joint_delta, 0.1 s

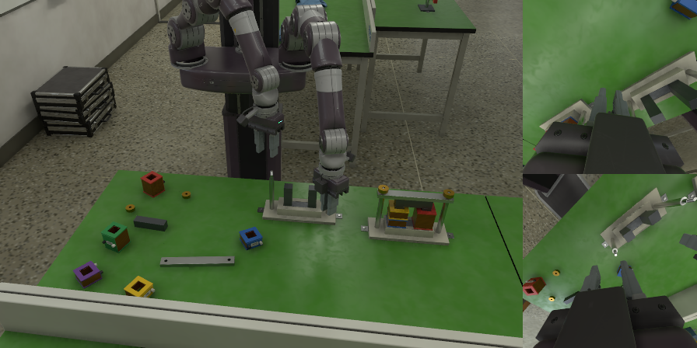R joints -41 50 -1 94 0 35 -109, 408 116 231, 2 1 -100, 49 87 2, 39. L joints 13 61 16 68 -1 34 -60, 531 304 120, -1 1 -100, -74 -67 0, 16. Torso joints 868. Base. Camera 1545 233 948, -81 -10 -58, -10 99 -2

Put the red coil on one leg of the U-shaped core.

R534448521569500470556500 L436506505498503488531540 B500500500
